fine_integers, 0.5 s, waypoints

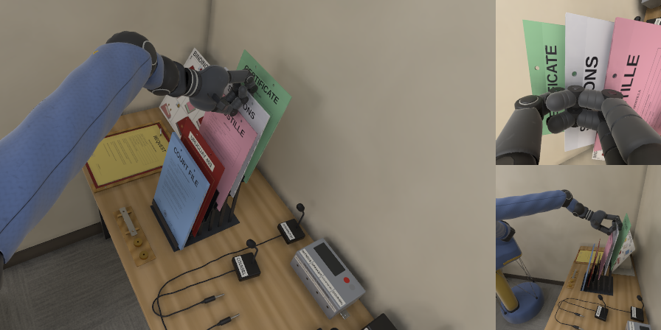R 486 -1049 464, 47 -76 -44, -23 38 -90, 0, tips 0 -10 165, 15 -25 119, -15 -25 119. Base. Camera -248 -946 1014, 67 -13 -73, -1 -98 18
48619,-104875,46398,-6650,23587,-14622,0,0,-952,16512,1517,-2501,11916,-1517,-2520,11905,0,0,0

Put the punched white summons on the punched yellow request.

48603,-104862,46410,-6652,23585,-14623,0,0,1150,15437,1517,-2716,11893,-1517,-2630,12000,0,0,0
